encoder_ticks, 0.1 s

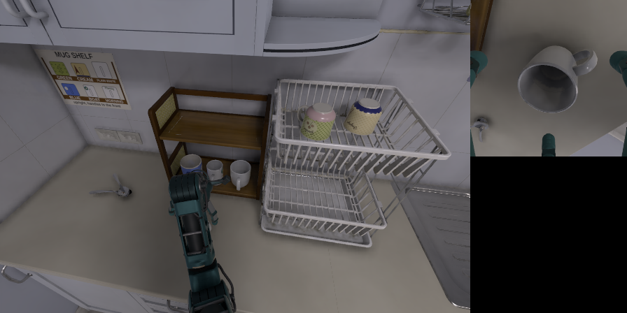R joints -16 26 117 -14 -95 -157, 540 115 137, 18 12 -98, -97 20 -15, 144, tips 0 -80 153, 70 40 153, -70 40 152. Torso joints 672. Base. Head -1 41. Camera 114 -2 725, 75 -2 -66, -2 -100 0
1865,2340,3382,1887,967,257,144,0,-80,153,70,40,153,-70,40,152,672,0,0,2048,2033,2519

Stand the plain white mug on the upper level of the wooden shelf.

1905,2186,3517,1966,1155,262,144,0,-80,153,69,40,153,-69,40,153,672,0,0,2048,2033,2519
